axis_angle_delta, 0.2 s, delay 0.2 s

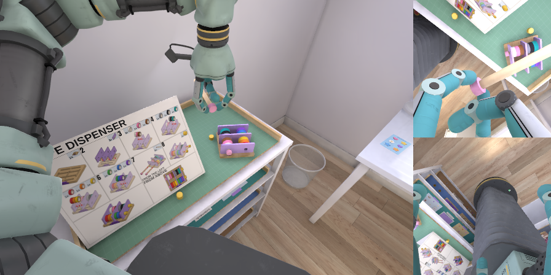R 333 -333 485, 0 0 -100, -99 11 0, 142, tips 0 -82 147, 71 41 147, -71 41 147. L 474 166 343, 2 1 -100, 77 64 2, 26, tips 0 -29 102, 16 -8 147, -16 -7 147. Base. Head 22 46. Camera 100 29 634, 65 26 -72, 37 -93 0

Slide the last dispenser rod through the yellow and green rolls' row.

right position: 0.0 -0.1 0.0; index: 0.0 0.0 0.0; middle: 0.0 0.0 0.0
left position: 2.1 -10.7 -0.1; rotation: -0.02 -0.07 -1.00 3.7; gripper: 1.2; index: -2.0 0.2 -1.0; middle: 2.1 0.2 -1.0
base: 0.0 0.0 0.0
